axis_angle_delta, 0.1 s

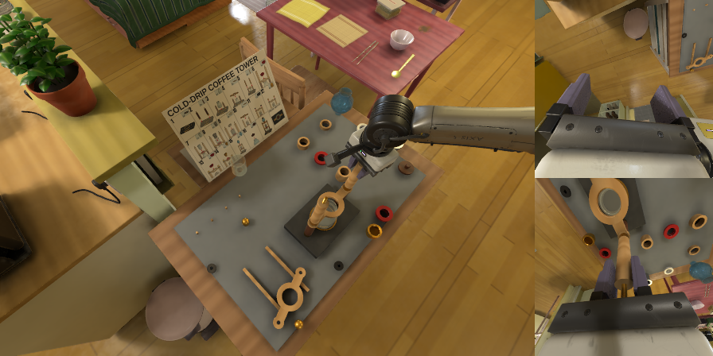R 465 -313 278, 0 0 -100, 96 29 0, 24. L 331 497 570, 0 0 -100, 0 -100 0, 94. Base. Head -15 63. Camera 221 -16 839, 43 -11 -89, -25 -97 0

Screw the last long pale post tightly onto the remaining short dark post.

right position: 0.0 0.0 0.0; rotation: 0.00 0.00 -1.00 27.0; gripper: 1.4
left position: 0.0 0.0 0.0
head: 0.2 0.0
